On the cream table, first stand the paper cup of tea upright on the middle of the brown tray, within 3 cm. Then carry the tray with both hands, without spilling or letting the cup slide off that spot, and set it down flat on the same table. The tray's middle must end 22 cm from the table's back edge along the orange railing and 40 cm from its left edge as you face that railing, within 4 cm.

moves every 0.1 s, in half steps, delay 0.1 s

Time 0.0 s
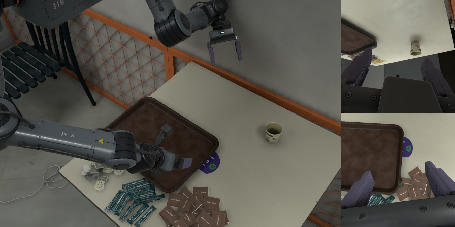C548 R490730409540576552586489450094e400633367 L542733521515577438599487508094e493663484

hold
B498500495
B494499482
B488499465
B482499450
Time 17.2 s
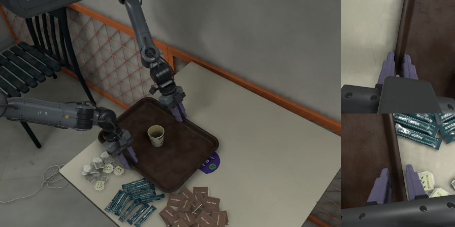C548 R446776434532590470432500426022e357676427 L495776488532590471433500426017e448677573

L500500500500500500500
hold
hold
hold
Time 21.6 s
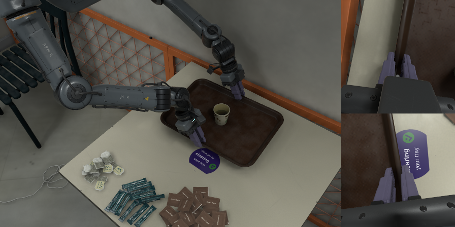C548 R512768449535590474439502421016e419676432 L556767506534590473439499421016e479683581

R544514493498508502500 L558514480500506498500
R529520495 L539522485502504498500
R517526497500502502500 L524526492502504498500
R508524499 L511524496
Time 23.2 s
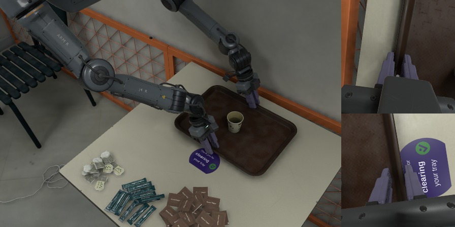C548 R523776447533590472433501426034e434673446 L571776501532590470434499425025e493685570

hold
hold
hold
R496494501 L497494504
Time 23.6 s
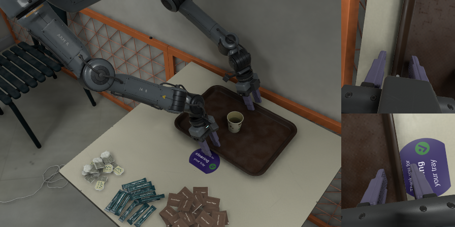C548 R523776447533590471433501426044e434673447 L571776501532590471434500425044e494685570

R493482505 L493482507
R485462514 L485462514
R476438522 L476438520
R471424525 L471424525
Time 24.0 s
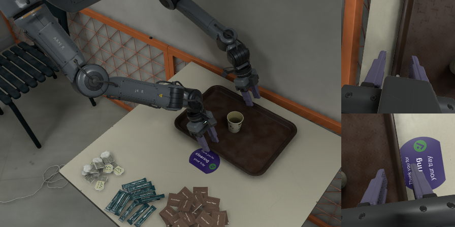C548 R521770449533590471433501426044e430674442 L569770503533590471434500425044e491685573

R469420525 L469420527
R476430520e461510481 L476432522
R485452514e473508493 L483454515
R492474509 L492474509
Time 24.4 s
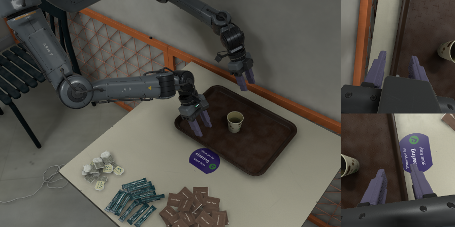C548 R515754454533590472433501426044e420676434 L563754509533590471434500425044e482682582

R498490502
L500498500
R500500500
hold
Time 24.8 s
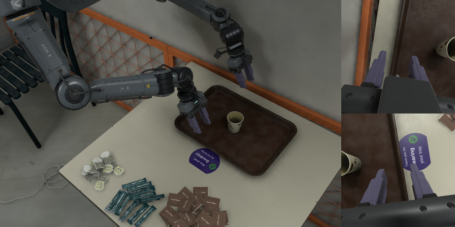C548 R514752455533590471433501426044e418677434 L562751509532590471434500425044e481682583

hold
hold
hold
hold
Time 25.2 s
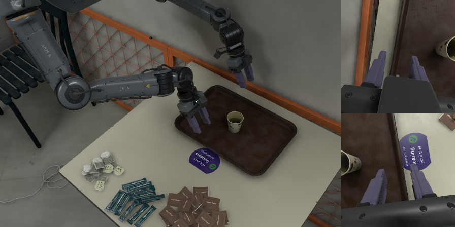C548 R514752455533590471433501426044e418677434 L562751509532590471434500425044e481682583

hold
hold
hold
hold
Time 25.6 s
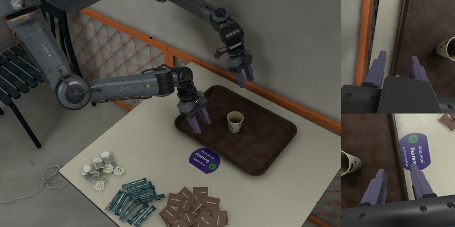C548 R514752455533590471433501426044e418677434 L562751509532590471434500425044e481682583

done
